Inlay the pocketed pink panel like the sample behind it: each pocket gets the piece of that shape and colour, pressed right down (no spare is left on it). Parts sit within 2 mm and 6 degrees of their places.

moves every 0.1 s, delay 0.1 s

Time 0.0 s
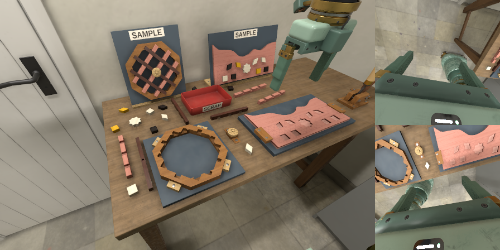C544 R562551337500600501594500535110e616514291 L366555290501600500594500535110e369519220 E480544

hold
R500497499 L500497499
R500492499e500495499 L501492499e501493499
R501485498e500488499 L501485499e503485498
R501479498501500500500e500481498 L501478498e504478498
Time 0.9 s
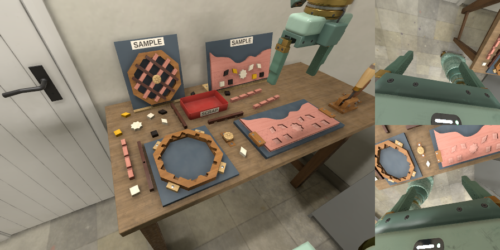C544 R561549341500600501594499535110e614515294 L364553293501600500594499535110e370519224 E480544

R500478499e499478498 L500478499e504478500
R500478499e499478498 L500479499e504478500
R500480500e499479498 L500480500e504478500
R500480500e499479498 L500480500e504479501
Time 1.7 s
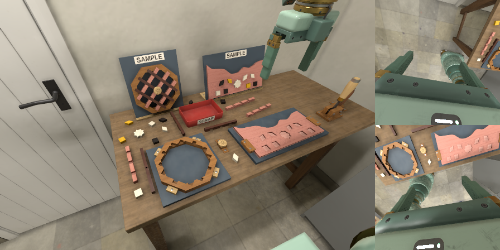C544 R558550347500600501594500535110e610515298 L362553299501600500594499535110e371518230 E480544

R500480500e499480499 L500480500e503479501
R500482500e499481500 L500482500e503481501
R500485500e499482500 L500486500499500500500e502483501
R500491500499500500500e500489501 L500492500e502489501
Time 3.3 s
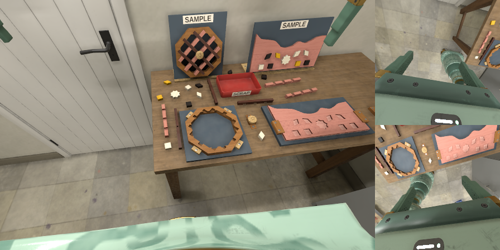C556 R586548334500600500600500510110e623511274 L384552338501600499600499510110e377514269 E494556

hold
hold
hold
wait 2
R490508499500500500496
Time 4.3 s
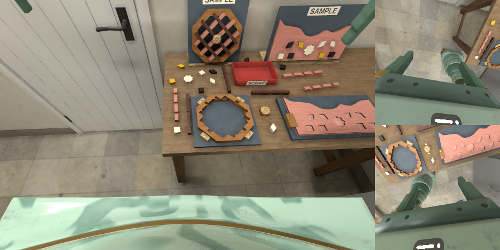C560 R588553326500600500600500501093e626510265 L395550350501600499600499500110e381513282 E500560

R455533500501498500487
R455533500
R455534499500498501487
R455534499500498501500
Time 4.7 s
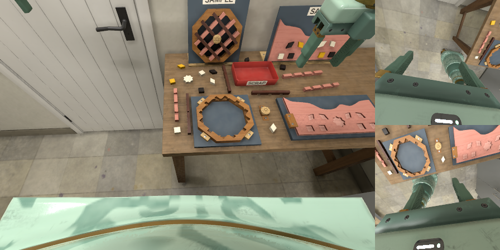C560 R569567326501600500600499503068e621511275 L395550350501600499600499500110e381512281 E500560

R455533500500498501488
R455533500
R456534500501498501495
R456534499
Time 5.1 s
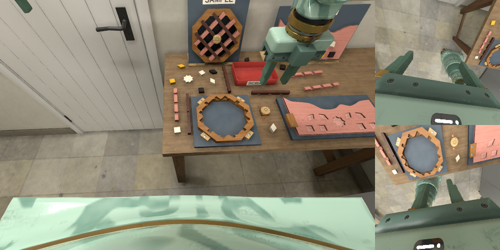C560 R551581326501600500600499506043e611514288 L395550350501600499600499500110e381512281 E500560

R455533500501498501500
R455533500
R455534500500498500500
R455534500
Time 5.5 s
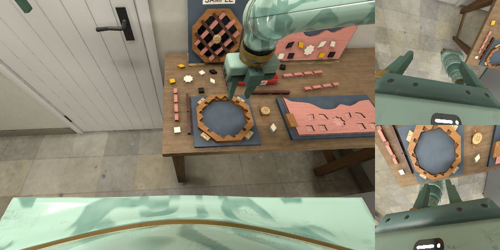C560 R532596326501600500600499508038e597520300 L395550350501600499600499500110e381512281 E500560

R455534500501498501500
R456534500501498501500
R456534500
R456534500500499500500
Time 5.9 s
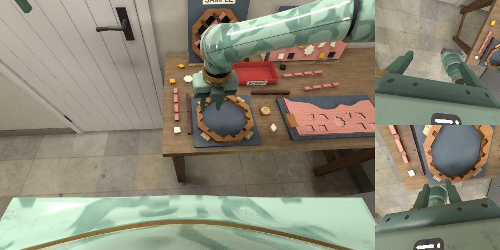C560 R514610326501600500599499511038e579529308 L395550350501600499600499500110e381512281 E500560

R456534501501498500500
R459533501
R465532501501498501500
R477528500
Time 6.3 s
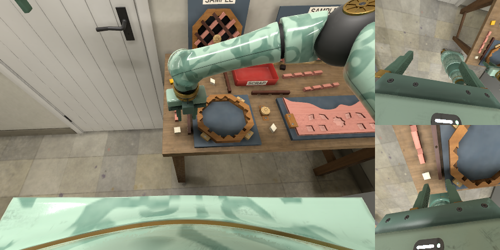C560 R495624326501600500599499513038e560540311 L395550350501600499600499500110e381512281 E500560

R488523500
R495514500
hold
hold
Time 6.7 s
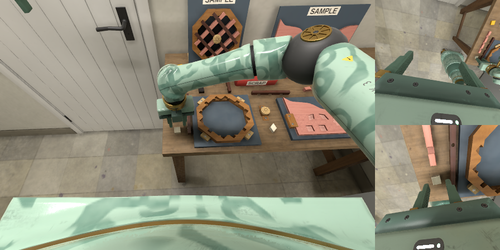C560 R489634326500600500599500514038e552548309 L395550350501600499600499500110e381512281 E500560

hold
hold
R500507498
R499514496
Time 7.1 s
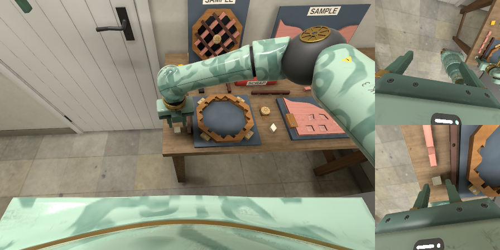C560 R488634326500600500599500514038e552549310 L395550350501600499600499500110e381513281 E500560

R498517496
R499516498
R501513500
R501509500
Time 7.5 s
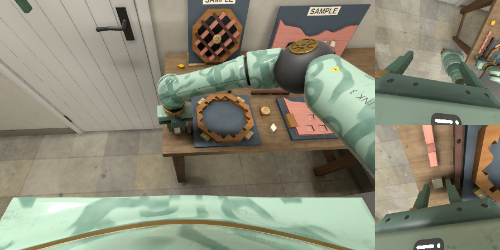C560 R488641325500600500599500514038e551553308 L395550350501600499600499500110e381512281 E500560

R500504499500499500500
hold
R500500500
hold
R500500500500500500462
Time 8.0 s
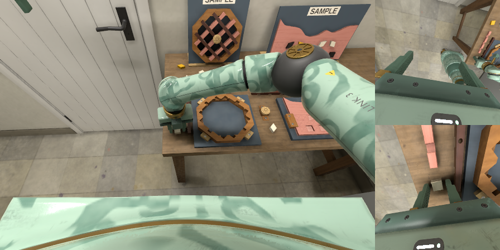C560 R488643325500600500599500515038e550555308 L395550350501600499600499500110e381513281 E500560

R500499499
hold
hold
hold
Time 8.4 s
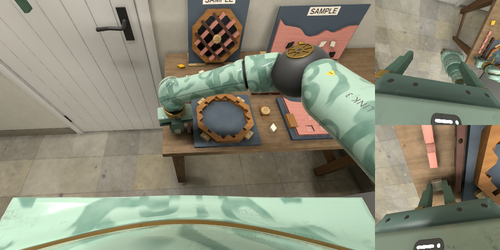C560 R488643325500600500599500515023e550555308 L395550350501600499600499500110e381512281 E500560

hold
R501486500500501500500
R504472500
R517464500
R533467499500501500500e535469506
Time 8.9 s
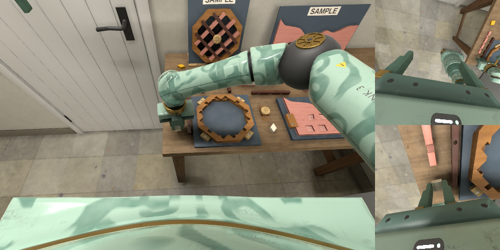C560 R489636325500600500599500514023e552551309 L395550350501600499600499500110e381512281 E500560

R546477499
R554488499499501500500
R557496499
R558499499499502499500
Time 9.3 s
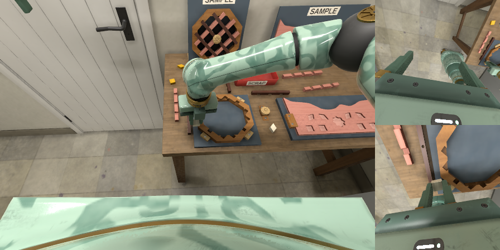C560 R508628325499600501599500513023e570541310 L395550350501600499600499500110e381513281 E500560

R558500499
R557500499
R557500499500501500500
R557500499
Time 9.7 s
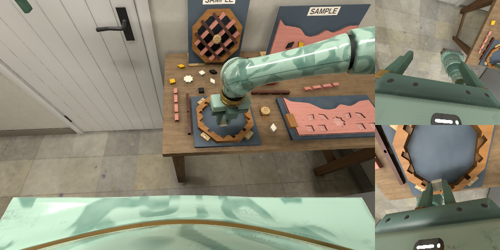C560 R532628325500600500599500511023e591539304 L395550350501600499600499500110e381513281 E500560

R557500499500501500500
R556500499499502499500
R556500499
R556500499500501500500
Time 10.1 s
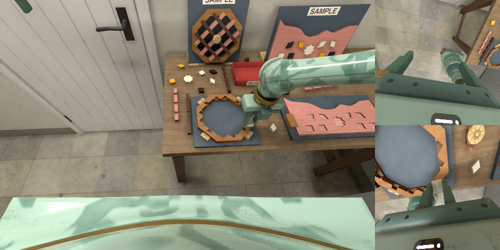C560 R556628325500600500600500509023e609538293 L395550350501600499600499500110e381513281 E500560

R557500499500501500500
R557500499
R556499500500502499500
R556499500
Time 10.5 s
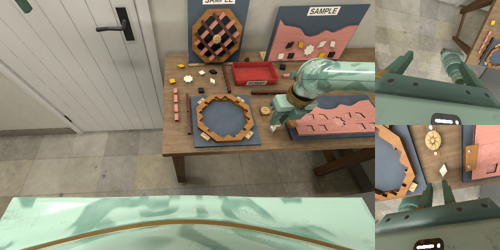C560 R580628325499600500600501508023e622538279 L395550350501600499600499500110e381513282 E500560

R556500500e516497474
R556501499500501500500
R553502500500502500500
R547505499
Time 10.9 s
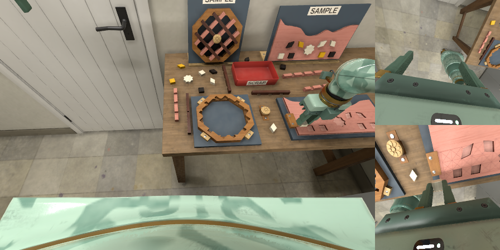C560 R603627325499600500600501506023e629537268 L395550350501600499600499500110e381512281 E500560

R532511499
R516515500
R505512500
R501504500
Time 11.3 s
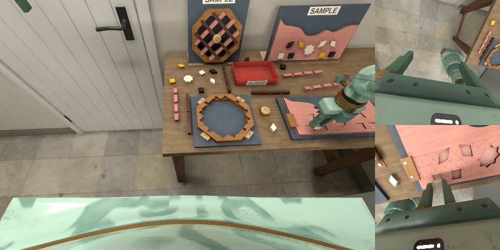C560 R615633325500600500600500505023e631540265 L395550350501600499600499500110e381512281 E500560

hold
hold
hold
hold
R499503502
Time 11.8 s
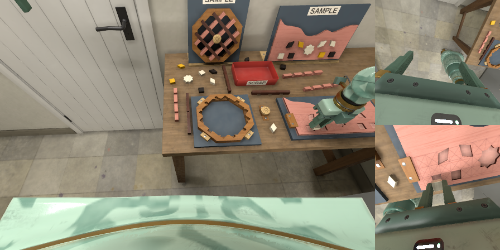C560 R615633325500600500600500505023e630540265 L395550350501600499600499500110e381512281 E500560

R499506503
R500506502
R501505501
R500504500
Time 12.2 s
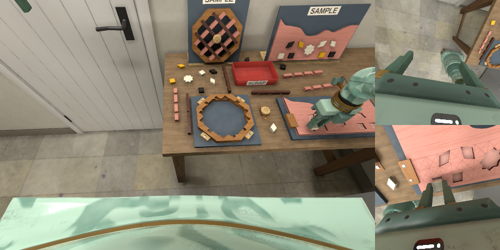C560 R615635326500600500600500505023e630541266 L395550350501600499600499500110e381512281 E500560

R500504500
R500504500
R500504499
R500504499
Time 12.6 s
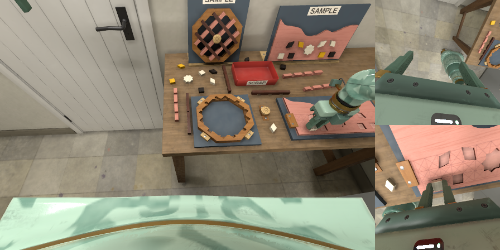C560 R615637326500600500600500505023e629542267 L395550350501600499600499500110e381512281 E500560

R500504499
hold
hold
hold
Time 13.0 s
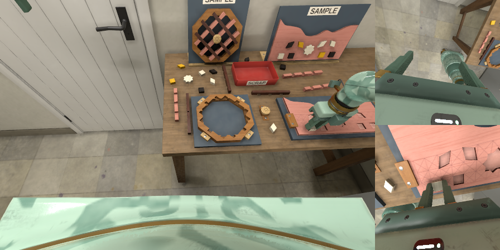C560 R615638327500600500600500505023e629542268 L395550350501600499600499500110e381512282 E500560

R500505499
R500507499
R500508499
R500508500
R500509500
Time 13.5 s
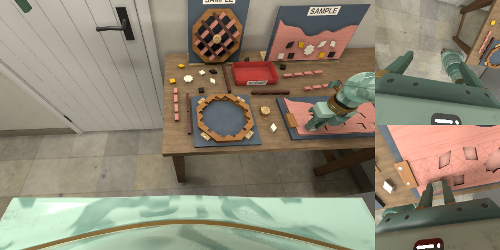C560 R615638327500600500600500505023e629542268 L395550350501600499600499500110e382512282 E500560

hold
R500508499500500500500
hold
hold
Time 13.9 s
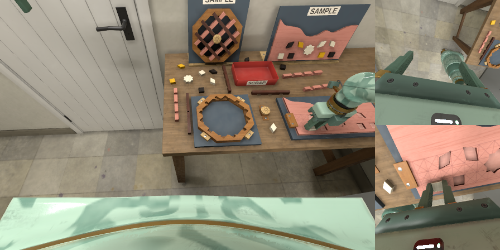C560 R615639327500600500600500505023e629543269 L395550350501600499600499500110e382512282 E500560

R500504499
R499501500499500500510
R499500500499500500507
hold
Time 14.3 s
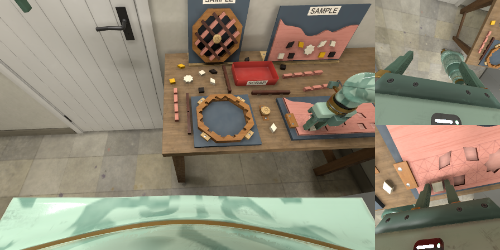C560 R615639326500600500600500505033e629542268 L395550350501600499600499500110e381512281 E500560

R500499499
R500498499
R499489499
R495479498501500500507
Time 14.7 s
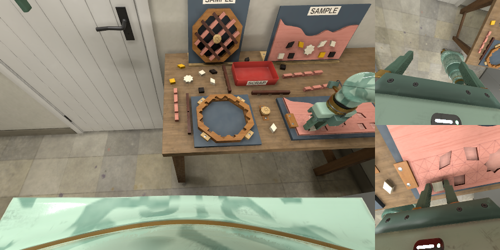C560 R615638326500600499600500505030e629543268 L395550350501600499600499500110e381512281 E500560

R484474493e506487489
R471476487500500501500e504488493
R462483483
R460491481
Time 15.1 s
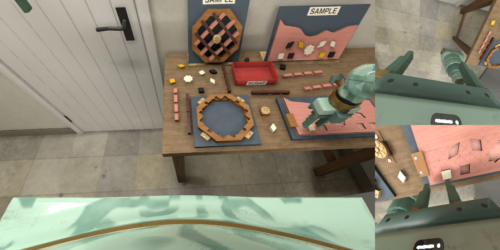C560 R606629323500600500600500505037e631538265 L395550350501600499600499500110e381512282 E500560

R461495482499500500500
R464496483
R470497486
R478498490
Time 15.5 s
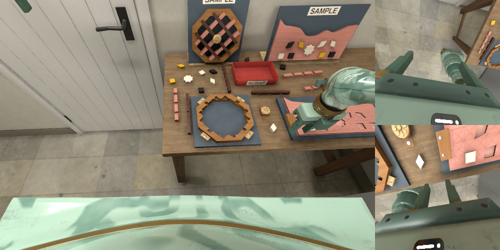C560 R591627316500600500600500505037e631537265 L395550350501600499600499500110e381512281 E500560

R488499495
hold
R500500499
hold
hold
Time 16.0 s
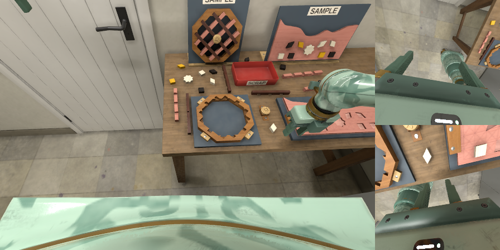C560 R587626314500600500600500505037e630537266 L395550350501600499600499500110e381512281 E500560

hold
B501497501
B504489505
B508478511
B513467517
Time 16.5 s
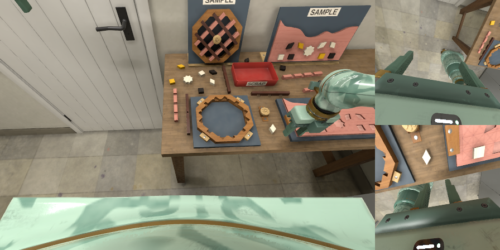C560 R587626314500600500600500505037e630537266 L395550350501600499600499500110e381512282 E500560

B518457521
B521448525
B523442528
B524439530
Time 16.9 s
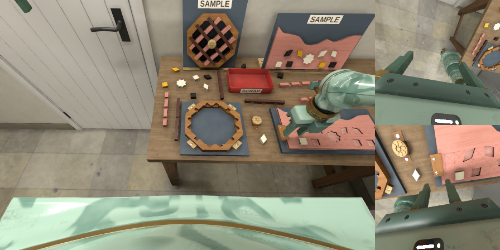C560 R587626314500600500600500505037e628537264 L395550350501600499600499500110e379512282 E500560

B525438531
B525440530
B523444528
R499499500 B520450524
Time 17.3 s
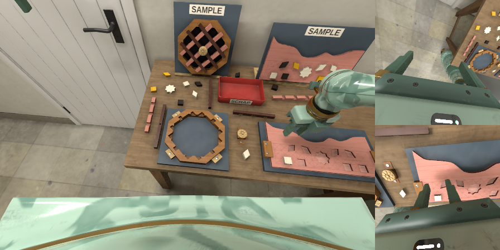C560 R586626314500600500600500505037e627537264 L395550350501600499600499500110e378512281 E500560

B517458520
B513468516
B508480510
B503491504
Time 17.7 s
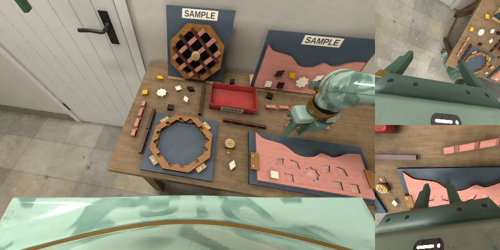C560 R586626314500600499600500505037e628537265 L395550350500600499600500500110e380512281 E500560

hold
hold
hold
hold
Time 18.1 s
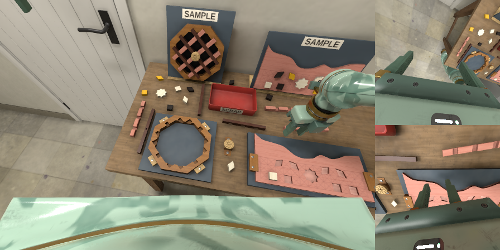C560 R587626314500600500600500505037e630537266 L395550350501600499600499500110e382512282 E500560

R490501495
R477501489
R465501484500499500500
R459501481500498500497
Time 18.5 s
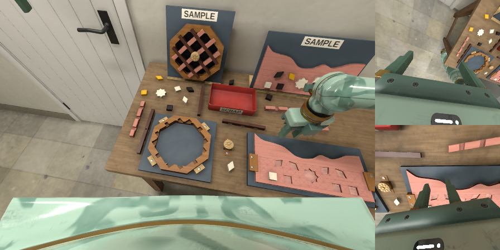C560 R580627311500600500600500505037e629538268 L395550350501600499600499500110e381512282 E500560

R456502479
R456502479500499500500
R455502479500499501500
R455502480500498501500e474505532
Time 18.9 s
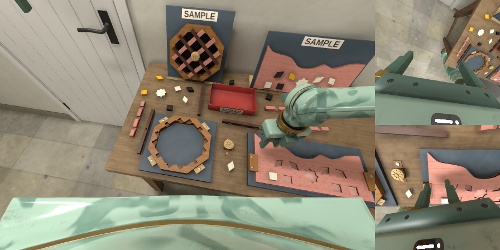C560 R564628303501600500600499507034e623539277 L395550350501600499600499500110e381512281 E500560

R456503479
R457504480500498500500
R459507481
R465511484
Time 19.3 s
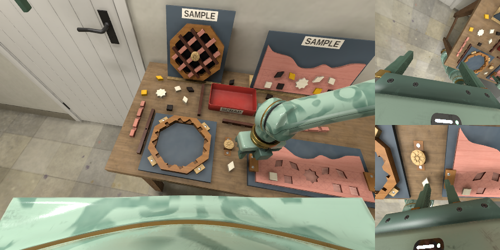C560 R544629294501600500600499510034e611542291 L395550350501600499600499500110e381512281 E500560

R477516489500499501500
R489518494
R497512497
hold
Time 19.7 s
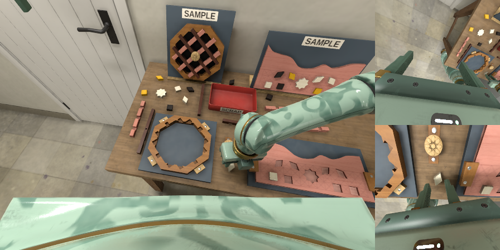C560 R535636290500600500599500510034e601549298 L395550350501600499600499500110e381512281 E500560

hold
hold
hold
R501505500
R502511501
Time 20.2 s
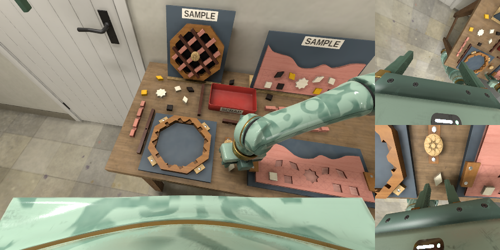C560 R535636290500600500599500511034e601550298 L395550350501600499600499500110e381512281 E500560

R502514500
R501513500
R500510500
R500507499
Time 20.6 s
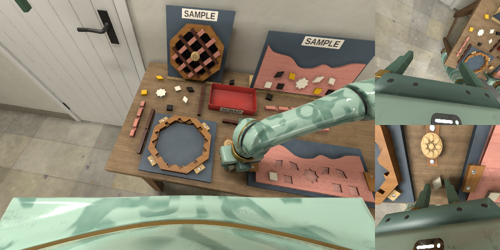C560 R536642290500600500599500511034e600553297 L395550350501600499600499500110e381512281 E500560

R500504499
R500501500
hold
hold
hold
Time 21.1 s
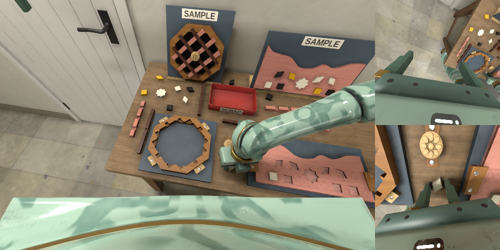C560 R536643290500600500599500511034e600555297 L395550350501600499600499500110e381512281 E500560

R500500500500500500466
hold
hold
R500499499
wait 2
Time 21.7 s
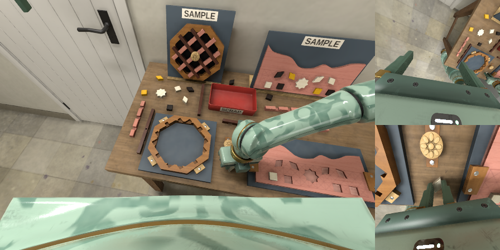C560 R536643290500600500599500511020e600555297 L395550350501600499600499500110e381512281 E500560

hold
R501486500500498500500
R503473500500496500500
R515465499500491500500
R531466497500486500500
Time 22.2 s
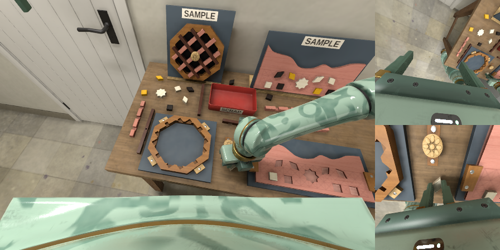C560 R536638290500600500599500513020e602551297 L395550350501600499600499500110e381512281 E500560

R544476496500483500500
R551488495500483500500
R555497495499483499500e547497443
R556499495500482499500e543501435
